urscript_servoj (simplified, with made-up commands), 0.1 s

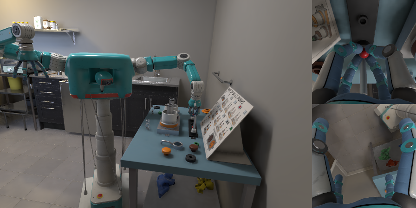R joints 83 90 -51 124 117 -103 -32, 328 -332 339, 0 0 -100, 0 100 0, 126, tips 0 -73 123, 72 0 123, 0 72 123, -72 0 123. L joints 42 98 -68 95 -84 75 -60, 304 604 74, -23 8 -97, 37 -92 -16, 12, tips 0 12 123, 13 0 123, 0 -13 123, -13 0 123. Torso joints 510. Base. Camera 1378 62 500, -93 24 -29, 24 97 4
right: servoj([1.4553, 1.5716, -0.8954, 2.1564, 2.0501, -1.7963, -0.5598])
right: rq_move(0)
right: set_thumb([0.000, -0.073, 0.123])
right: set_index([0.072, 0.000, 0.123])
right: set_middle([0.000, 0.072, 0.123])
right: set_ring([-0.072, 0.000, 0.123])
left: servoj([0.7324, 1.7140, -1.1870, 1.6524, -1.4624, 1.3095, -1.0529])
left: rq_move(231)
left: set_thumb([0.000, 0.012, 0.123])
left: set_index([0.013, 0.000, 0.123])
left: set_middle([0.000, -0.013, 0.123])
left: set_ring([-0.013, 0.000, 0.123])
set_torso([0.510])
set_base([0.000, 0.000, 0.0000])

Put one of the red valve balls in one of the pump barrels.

left: servoj([0.7790, 1.8005, -1.1355, 1.6992, -1.4033, 1.3937, -1.0730])
left: rq_move(255)
left: set_thumb([0.000, 0.003, 0.118])
left: set_index([0.001, 0.000, 0.117])
left: set_middle([0.000, 0.001, 0.116])
left: set_ring([-0.001, 0.000, 0.116])
set_base([0.000, 0.000, 0.0001])
